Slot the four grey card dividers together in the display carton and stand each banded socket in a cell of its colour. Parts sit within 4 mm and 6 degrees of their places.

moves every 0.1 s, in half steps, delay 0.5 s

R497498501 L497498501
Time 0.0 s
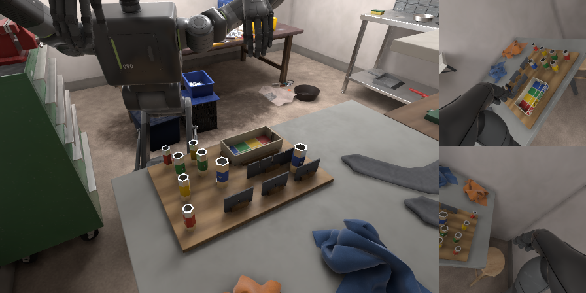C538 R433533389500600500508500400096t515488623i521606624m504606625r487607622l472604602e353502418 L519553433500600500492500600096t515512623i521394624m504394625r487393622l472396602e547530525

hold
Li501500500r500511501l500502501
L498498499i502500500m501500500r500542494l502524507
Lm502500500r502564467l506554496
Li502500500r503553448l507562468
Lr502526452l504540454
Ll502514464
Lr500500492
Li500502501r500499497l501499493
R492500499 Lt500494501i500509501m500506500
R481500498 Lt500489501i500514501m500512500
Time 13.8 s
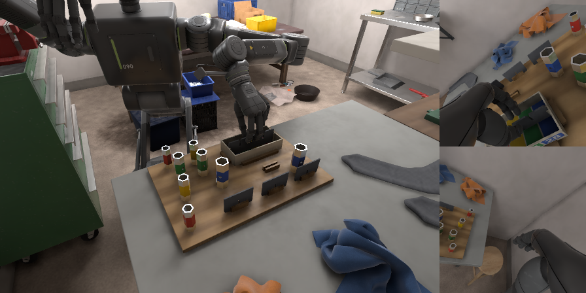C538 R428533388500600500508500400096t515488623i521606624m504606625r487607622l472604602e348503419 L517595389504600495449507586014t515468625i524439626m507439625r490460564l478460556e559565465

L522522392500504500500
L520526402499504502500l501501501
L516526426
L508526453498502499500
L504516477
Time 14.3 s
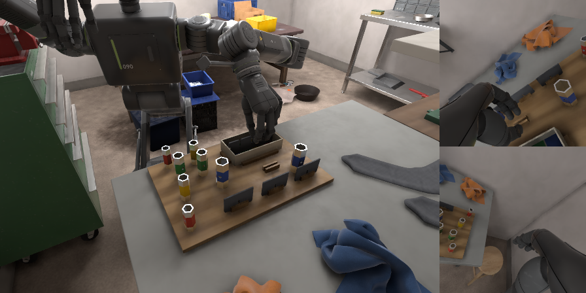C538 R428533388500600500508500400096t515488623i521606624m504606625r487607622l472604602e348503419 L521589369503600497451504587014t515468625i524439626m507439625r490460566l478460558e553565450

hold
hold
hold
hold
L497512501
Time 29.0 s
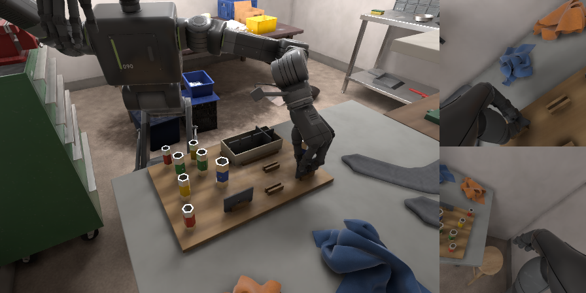C538 R428533388500600500508500400096t515488623i521606624m504606625r487607622l472604602e348503419 L548599361502600496454504588000t514462624i523450626m506447625r490460560l479461555e556567459

L475468532500536500500e513484530
L474492534500540500500t503487496i499501499r499499499l500499499
L472502533500542500500
L472502533500542500500
L470504533500540500500r500498499
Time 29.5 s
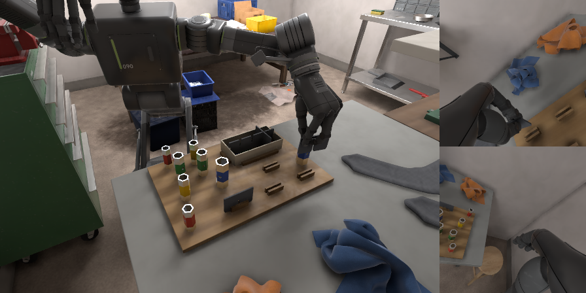C538 R428533388500600500508500400096t515488623i521606624m504606625r487607622l472604602e348503419 L546579362502600496461504592000t514462624i524450625m506446625r490459557l479460552e556562458

L472502533500540500500
L472502533500540500500
L472502533501542503500
L472504533502542501500
L472504533500542500500
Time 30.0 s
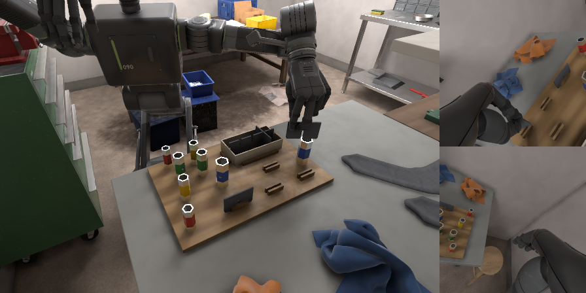C538 R428533388500600500508500400096t515488623i521606624m504606625r487607622l472604602e348504419 L539578371501600496495504600000t514462624i523450625m506446625r490458556l478459551e559561467

L471502535500540500500
L471502535499540502500
L472502533500540500500
L473504532500540500500
L470504533502542501500
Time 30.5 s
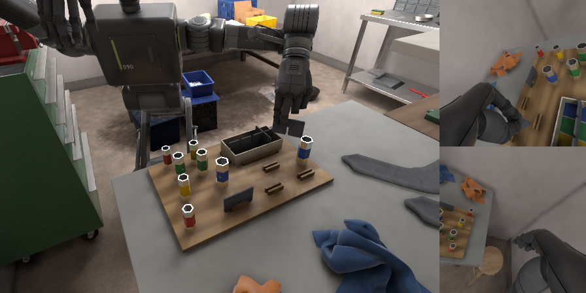C538 R428533388500600500508500400096t515488623i521606624m504606625r487607622l472604602e348504419 L533579378499600496531504595000t514462624i523450625m506446625r490457556l478459551e561560473

L470502533502542501500
L472502533500542500500
L472504533500540500500
L472508533500538500500
L477516527500532500500
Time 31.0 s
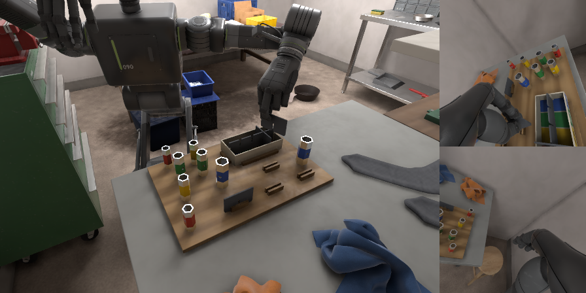C538 R428533388500600500508500400096t515488623i521606624m504606625r487607622l472604602e348504419 L526581386498600496562504579000t514462624i523450625m506446625r490457556l478459551e561560476

L485528519500522500500
L491528509500510500500
L496516505502504501500
hold
hold
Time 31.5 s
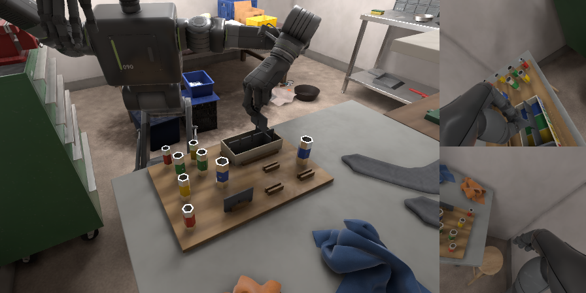C538 R428533388500600500508500400096t515488623i521606624m504606625r487607622l472604602e348504419 L519583395497600498586504550000t514462624i523450626m506446625r490457556l478459551e561561476

L497496501
hold
L497500501500494500500
L497502501499490502500
L497504503499488502500
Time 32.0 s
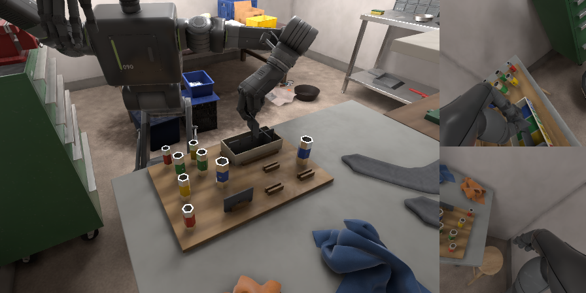C538 R428533388500600500508500400096t515488623i521606624m504606625r487607622l472604602e348504419 L518587396496600499589504546000t514462624i523450626m506446625r490457556l478459551e561561476

L497504503499486502500
L497506501500486500500
L497506501500486500500t504487495i500501499
L497504501500488500500
L497504503499488502500
L497514503
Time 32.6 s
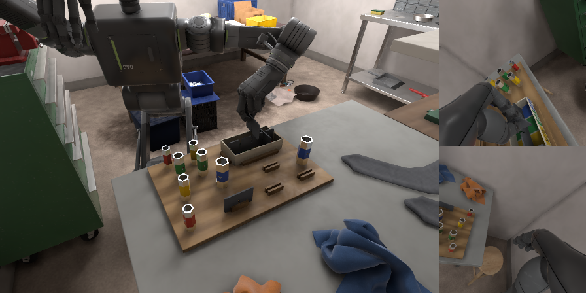C538 R428533388500600500508500400096t515488623i521606624m504606625r487607622l472604602e348504419 L518588396495600498585505553000t514462624i523450626m506446625r490457556l478459551e561560479

L497524501500496500500
L499530502
L499530502
L499530502
L497530501
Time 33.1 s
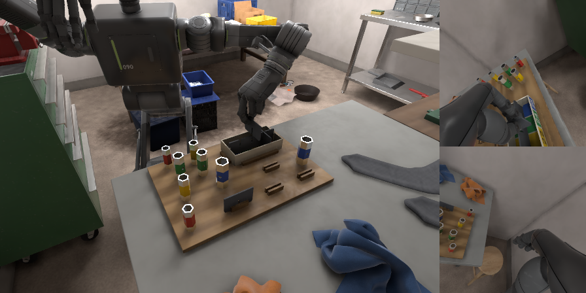C538 R428533388500600500508500400096t515488623i521606624m504606625r487607622l472604602e348504419 L517591396494600498579506561000t515462624i523450626m506446625r490457556l478459551e562559482

L497526503
L497520503
L497510501
hold
hold
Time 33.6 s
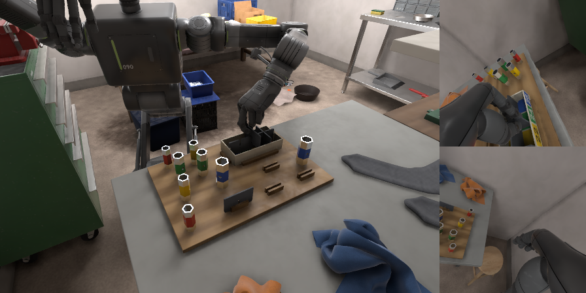C538 R428533388500600500508500400096t515488623i521606624m504606625r487607622l472604602e348504419 L517599396495600498578506562000t515462624i523450626m506446625r490457556l478459551e562559483

hold
Lt501493498i500501500m500502499
L499496502t500499500i500499500m500501500
Lt500501500m500499500
Lt500502500i500498500m500498500
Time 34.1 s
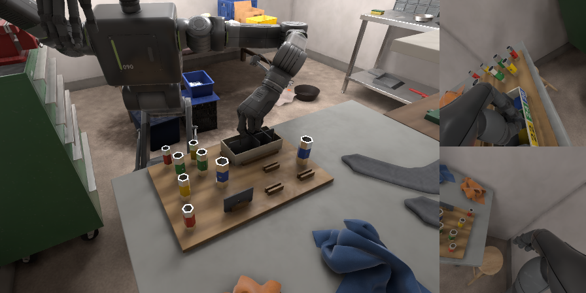C538 R428533388500600500508500400096t515488623i521606624m504606625r487607622l472604602e348504419 L517602396495600498578506562000t515462624i523450626m506446625r490457556l478459551e562560483

L497496501t501502500i500497501m500497500
Lt501502499i501491502m500497500
Lt501505500i501487501m500495500r500502504l500500502
L497494501t500504500i500489500r500501503l500501503
L497478501t500501500i500494498r500502507l501502506
L496458498500498500500r500500504
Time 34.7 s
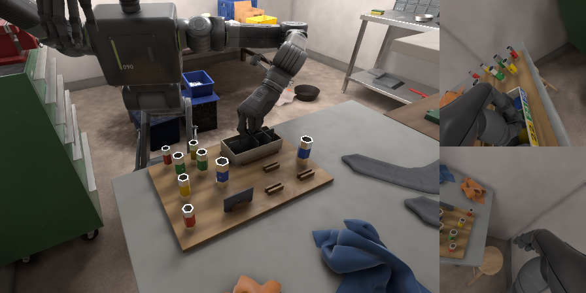C538 R428533388500600500508500400096t515488623i521606624m504606625r487607622l472604602e348504419 L517602396495600498578506562003t514465625i523450626m506444625r490457556l478459551e562560483

L493440482500486500500r500500504l500500503
L490434465500474500500r500500502l500500502e498504466
L485450450500466500500r500500502l500500502
L483474444501462498500i500501500l501501502
L482492442501458498500r500500502
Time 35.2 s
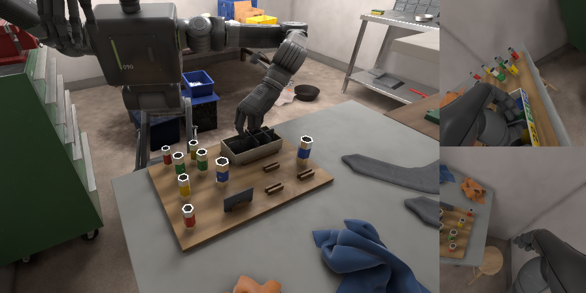C538 R428533388500600500508500400096t515488623i521606624m504606625r487607622l472604602e348504419 L517598396495600498578506562014t515468624i523439625m506439625r490459562l479460556e562560483

L484494442501458498500r500501501
L484494442498458499500r500501501
L484492442498458499500
L482494442498460499500
L482494442501460498500
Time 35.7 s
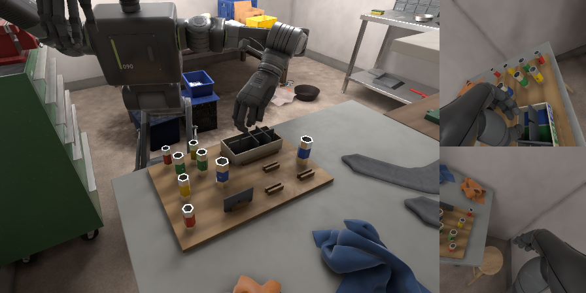C538 R428533388500600500508500400096t515488623i521606624m504606625r487607622l472604602e348503419 L514589384496600497558505582013t515467624i523439625m506439625r490458565l479461559e560562472

L482494442501458498500
L482492442501458498500
L482494442498458499500
L483494444498460499500
L484492442499458497500e460494434
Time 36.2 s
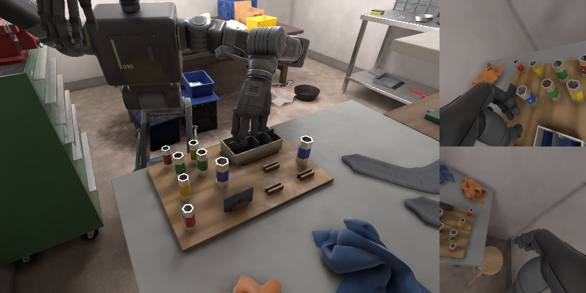C538 R428533388500600500508500400096t515488623i521606624m504606625r487607622l472604602e348503419 L511588368498600496526504597013t515467624i523439625m506439625r490459566l479461559e556566457

L484492442501460498500
L483492440501458498500
L481498444499460497500
L484514447499462497500
L485532454498466499500
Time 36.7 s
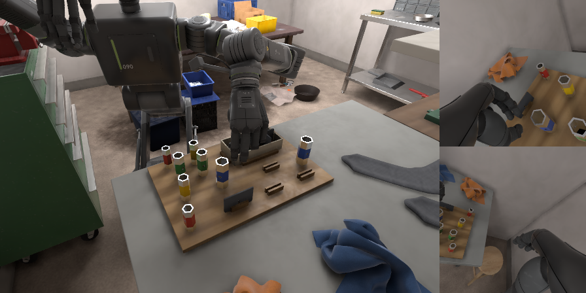C538 R428533388500600500508500400096t515488623i521606624m504606625r487607622l472604602e348503419 L507587352500600496486504599013t515467624i523439625m506439625r490459566l479461559e547567441

L491544472500478500500
L494544489
L498526499
hold
L499498502
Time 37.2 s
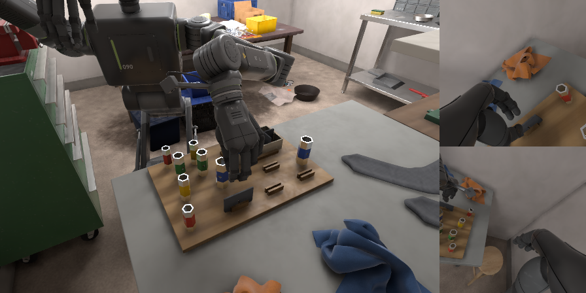C538 R428533388500600500508500400096t515488623i521606624m504606625r487607622l472604602e349503419 L504590339502600497457504590013t515467624i523439625m506439625r490459566l479461559e535566426

hold
hold
L499510502
L498524504
L498534504
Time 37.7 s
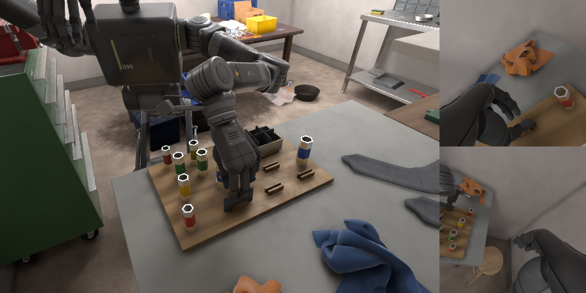C538 R428533388500600500508500400096t515488623i521606624m504606625r487607622l472604602e349503419 L503596337502600497453504588013t515467624i523439625m506439625r490459566l479461559e533569425

L497530501e502508505
L497516501
L497504501
hold
hold
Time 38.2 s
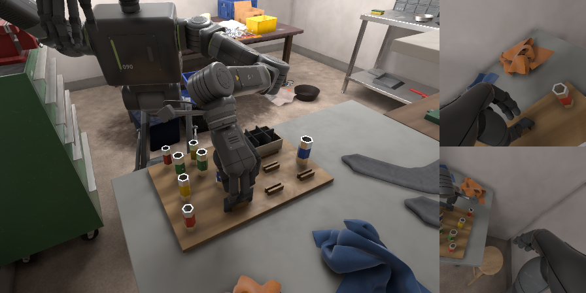C538 R428533388500600500508500400096t515488623i521606624m504606625r487607622l472604602e349503419 L503601338502600497454504589013t515467624i523439625m506439625r490459566l479461559e533571426

hold
Lt500496500i500504500m500505500
hold
Lt500496500i500505500m500505500
Lt500496500i500505500m500505500
Lt500496500i500505500m500505500
Li500505500m500505500
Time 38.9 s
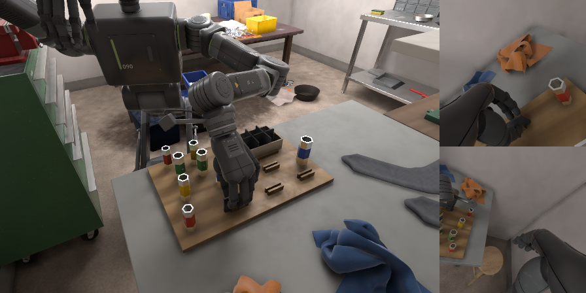C538 R428533388500600500508500400096t515488623i521606624m504606625r487607622l472604602e349503419 L503603337502600497454504588012t515467624i523440625m507440625r490459566l479461559e534571426

Lt500499499i500501499m500501499
Lt500494498i499502499m499502498r500500499l500500499
Lt501489496i499503498m499503497r500500497l500500497
Lt501488496i499504498m499504497l501500497
L499490502i499505498m500505498r500500497
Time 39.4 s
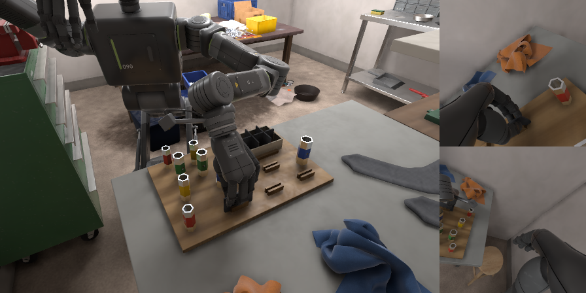C538 R428533388500600500508500400096t515488623i521606624m504606625r487607622l472604602e348503419 L503603337502600497454504588001t515462625i524447626m507447626r490459566l479461559e534571426

L499478502t501490497r500500497l501499497
L499464502
L498454504r500500497
L497436503r500499497l500500498
L497410503
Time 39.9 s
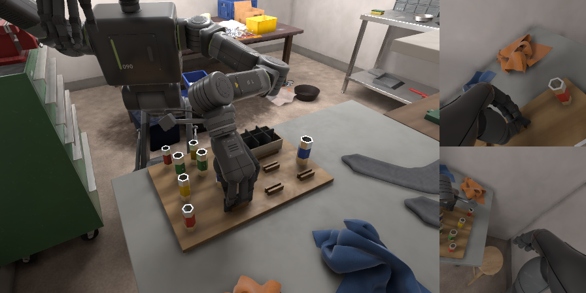C538 R428533388500600500508500400096t515488623i521606624m504606625r487607622l472604602e349503419 L503603337502600497454504589000t515461624i523447625m506447625r490459563l479461556e534571426

L498398510500508500500
L502408525500520500500r499499498l500499499
L505438542500532500500
L507470549498538499500e545492542
L506492551500540500500m499506497r500499499l500499499
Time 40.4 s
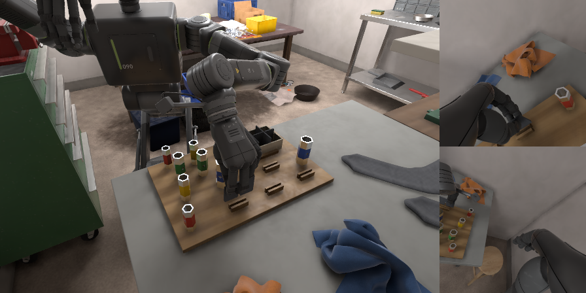C538 R428533388500600500508500400096t515488623i521606624m504606625r487607622l472604602e349503419 L503590337502600497454504589000t515461624i523447625m507447625r490459558l479460553e533566424

L504500550500542500500
L503502552500542500500
L503500552500542500500
L503500552502542501500
L503500552502540501500
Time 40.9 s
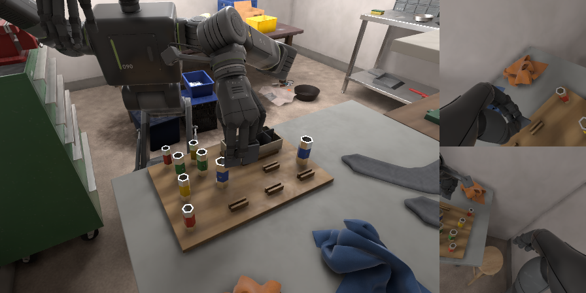C538 R428533388500600500508500400096t515488623i521606624m504606625r487607622l472604602e348503419 L505577348501600496481504598000t515461624i523447625m506447625r490458557l478459551e541561431

L504502550500540500500
L504502550500540500500
L503500552500542500500
L503500552500542500500
L503500552500542500500
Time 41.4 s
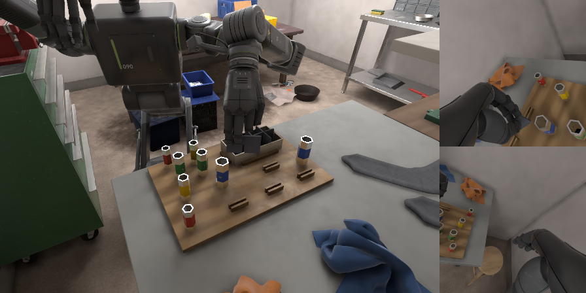C538 R428533388500600500508500400096t515488623i521606624m504606625r487607622l472604602e348503419 L506578359500600496514504599000t515461624i523447625m506447625r490457556l478458551e549564443

L504502550502542501500
L502500549502540501500
L504500550500540500500
L504500550500542500500
L503502552500542500500
